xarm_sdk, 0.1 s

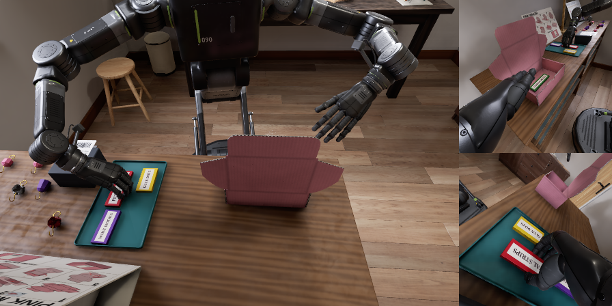R 480 -354 800, 1 2 -100, 14 99 2, 39, tips 15 17 124, 20 72 125, 3 72 125, -13 71 121, -27 68 110. L 405 293 939, -28 -37 -88, -74 67 -4, 30, tips 56 -104 75, 27 -143 97, 5 -153 102, -17 -145 97, -40 -123 85. Base. Camera 977 -29 1454, -67 3 -74, 9 100 -4
right.set_servo_cartesian([479.6, -354.1, 800.4, 178.7, 0.1, 171.8])
right.set_gripper_position(348)
right.move_thumb(15.3, 17.4, 124.3)
right.move_index(20.4, 71.5, 125.3)
right.move_middle(3.4, 71.8, 125.2)
right.move_ring(-12.7, 71.0, 121.3)
right.move_little(-27.5, 67.9, 109.6)
left.set_servo_cartesian([404.7, 292.6, 939.3, -177.1, -27.7, -133.7])
left.set_gripper_position(262)
left.move_thumb(55.6, -103.7, 74.6)
left.move_index(26.8, -143.2, 97.1)
left.move_middle(4.7, -153.5, 101.6)
left.move_ring(-17.3, -145.0, 96.9)
left.move_little(-39.8, -123.0, 85.2)
base.move(0.0, 0.0, 0.0)

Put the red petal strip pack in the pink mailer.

right.set_servo_cartesian([474.5, -334.5, 850.0, 178.5, -0.1, 163.5])
right.set_gripper_position(217)
right.move_thumb(17.0, 39.3, 119.9)
right.move_index(20.1, 58.5, 122.3)
right.move_middle(3.7, 66.1, 123.9)
right.move_ring(-12.5, 68.5, 120.7)
right.move_little(-27.5, 67.7, 109.6)
left.set_servo_cartesian([405.3, 292.3, 939.2, -177.1, -27.7, -133.7])
left.move_thumb(55.6, -104.3, 74.9)
left.move_index(26.9, -143.3, 96.9)
left.move_middle(4.8, -153.5, 101.6)
left.move_ring(-17.2, -144.3, 97.6)
left.move_little(-39.8, -123.1, 85.1)
base.move(0.0, 0.1, 0.0)
